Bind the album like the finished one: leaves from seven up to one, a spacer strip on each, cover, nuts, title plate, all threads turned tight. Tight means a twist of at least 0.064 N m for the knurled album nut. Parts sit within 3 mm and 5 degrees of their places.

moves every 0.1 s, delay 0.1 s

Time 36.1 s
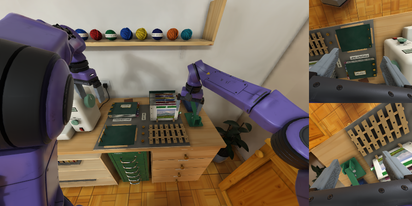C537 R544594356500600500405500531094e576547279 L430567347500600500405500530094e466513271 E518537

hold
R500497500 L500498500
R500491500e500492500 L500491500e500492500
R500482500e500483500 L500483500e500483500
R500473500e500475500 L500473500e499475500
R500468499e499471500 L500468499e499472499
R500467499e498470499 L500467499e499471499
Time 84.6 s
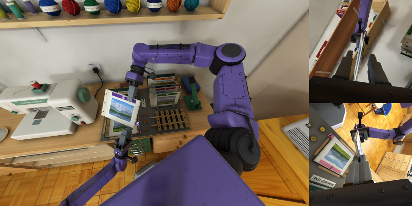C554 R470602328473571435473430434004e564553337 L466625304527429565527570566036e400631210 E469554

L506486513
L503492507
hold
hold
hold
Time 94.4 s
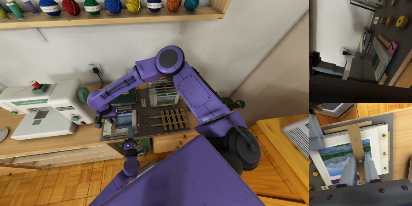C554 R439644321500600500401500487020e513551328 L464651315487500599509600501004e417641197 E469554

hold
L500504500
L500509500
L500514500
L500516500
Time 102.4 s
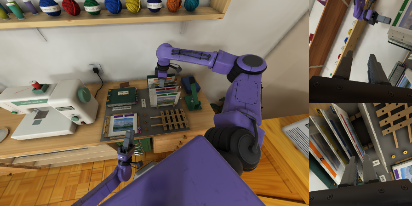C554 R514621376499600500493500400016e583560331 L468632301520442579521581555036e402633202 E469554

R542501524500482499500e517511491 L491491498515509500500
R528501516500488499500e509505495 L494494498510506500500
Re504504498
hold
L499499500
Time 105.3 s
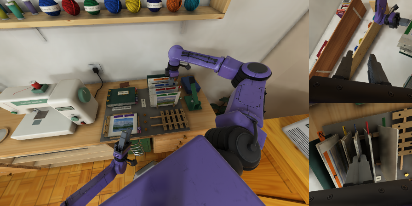C554 R528626384500600500513500401004e590566328 L465628301527429565527571565036e400631208 E469554

R487433498
R485429498e487477503
R483428497
R481432494499501500500
R478440490497502501500
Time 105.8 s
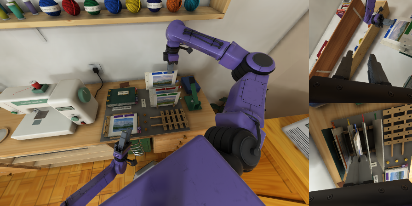C554 R522599383500600500513500401004e586557329 L465629301527429565527571565036e400631208 E469554

R472460479492505501500
R466482467487508502500
R460500456483511502500e483491504
R456510450480513503500
R455515447478513503500
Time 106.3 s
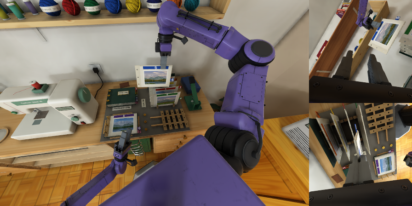C554 R510588373498599486504486401004e578548330 L465629301527429565527571565036e400631208 E469554

R454517446478514503500
R454518445478514503500
R453517445477514503500e486507508
R453517445477514504500e486510509
R453516446477514504500e486512509
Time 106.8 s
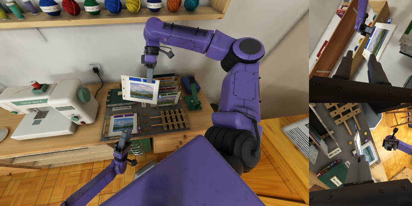C554 R491595351489590459487458410004e572548333 L465629301527429565527571565036e400631208 E469554

R453516446478514504500e487513508
R454515449478514503500e486514508
R460513456481512503500 L500498502
R469510466485509502500 L501495505
R481506479491506502500 L505488511
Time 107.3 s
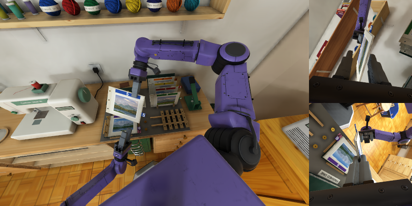C554 R474600332476575438474434430004e566552336 L465628301527429565527571565036e400631208 E469554

L508481517
L509479519
R499501499 L508481517
L505487511
hold
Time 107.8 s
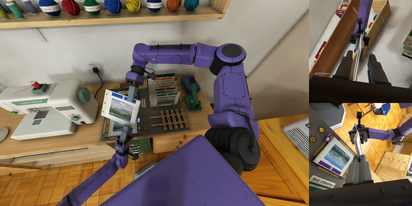C554 R470602328473571435473429435004e564554337 L467622307527429565527570566036e400631212 E469554

hold
hold
hold
L500500500500500500464
hold
hold
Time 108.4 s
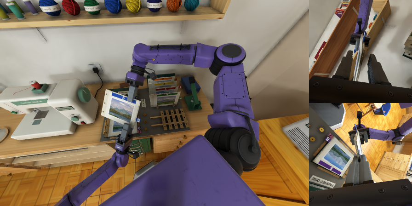C554 R470602328473571435473429435004e564554337 L468620308527429565527571565036e401631213 E469554

hold
hold
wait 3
R500499500500500500526
hold
hold
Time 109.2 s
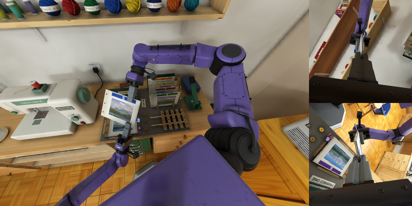C554 R470602328473571435473429435017e564554337 L468621308527429565527571565004e401631213 E469554

hold
R501498502
R503493506 L500500499
R506487512500501500500 L499503498
R510482518501502499500 L498507496498499500500
R515485519503506496500 L497511497494496500500
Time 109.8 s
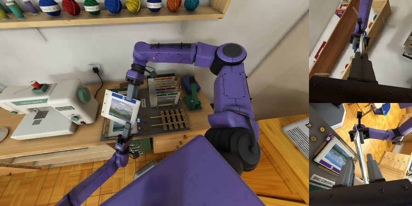C554 R471600329473571435473429435030e565553337 L468621308527429565527571565004e401631213 E469554

R520494516505511493500 L496513501488493500500
R524503511507515490500 L497515504483490500500
R527510507509518488500 L498515507480489501500
R528514506510519487497e531498488 L498516508479488501500
R528517505510519487500 L498517508478488501500
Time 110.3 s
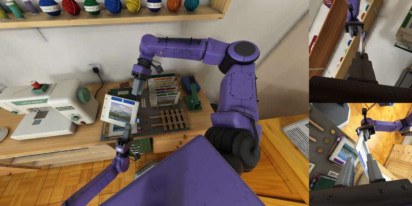C554 R479598335471578444457437435030e572550334 L466626309520441578522580555004e401632207 E469554

R528522503510519487500 L497517508478487501500
R529529501510520486500 L497517507478487501500
R529535498510520486500 L497517507478487501500
R530540497510520487500 L497517507478487501500
R530542496510519487500 L497517507478487501500
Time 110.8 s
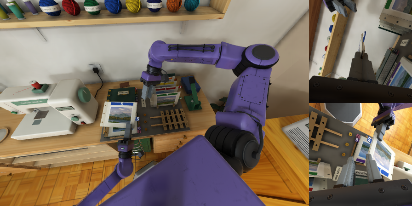C554 R490608336474589464430457444027e583551329 L465633312505468595513594531004e406635200 E469554

R531543496510519487500e520512491 L498518506478487501500
R531543495510520487500e518513492 L498520505481489501500
R531543495511520487500e515513493 L498522503485492501500
R531543494511520486500e512511495 L499522502490495500500
R531542495510520486500 L499521501
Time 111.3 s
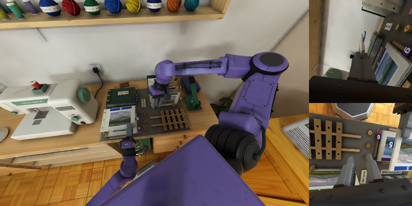C554 R502625335483597483411478461027e592555325 L464640315489495599509599506004e415640197 E469554

R530543495510519487500 L500516500
R527545495509517489500 L500510499
R522547496507513491500
R514548497
R507542499502504497500
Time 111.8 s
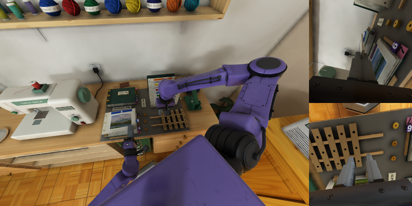C554 R514643333497600498401497483027e593559325 L464646315487500599509600501004e416640196 E469554

R503530499
R501517500
hold
hold
R500501500
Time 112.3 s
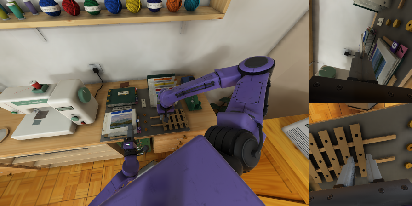C554 R515654332500600500401500487027e589560328 L464647315487500599509600501004e417640196 E469554

hold
hold
hold
R500505500e500504501 L500500500
R500511500
R500518500
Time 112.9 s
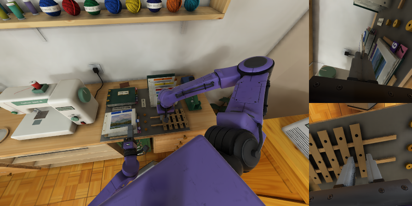C554 R515655333500600500401500487027e589560328 L464647315487500599509600502004e417640196 E469554

R500521499
R499518499
R499512500
R500507500
hold
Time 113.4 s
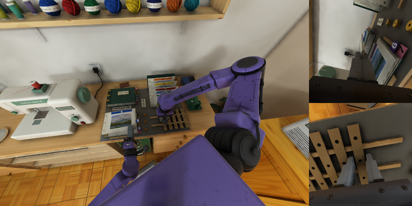C554 R515662333500600500401500487027e586561330 L464646315487500599509600501004e417640196 E469554

hold
hold
R500500500500500500485
hold
hold
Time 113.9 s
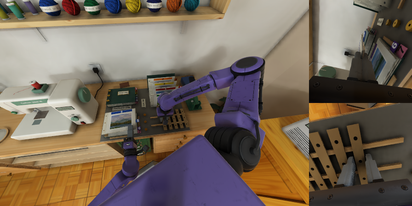C554 R515663333500600500401500487020e586562331 L464646315487500599509600502004e417640196 E469554

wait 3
R500493500
R500485500
R500470500e514495490
R499456499e517493487
R496446499e515489487
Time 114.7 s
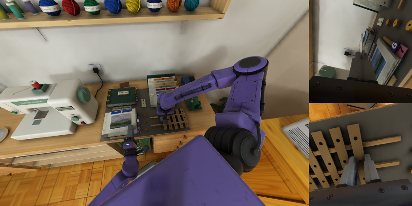C554 R515659333500600500401500487020e588561329 L464646315487500599509600502004e417640196 E469554

R490444498e507483491
R473455496e481474505
R456469493
R440482491
R431490488500500500500e424471522
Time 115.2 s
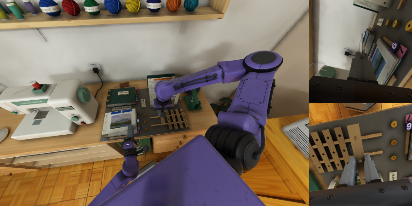C554 R508640332500600500401500487020e586553328 L464647315487500599509600502004e416640197 E469554

R427493487e421479517
R426495486e422487512
R425498486e423493507
R425502486e424500502
R425507486e426507499
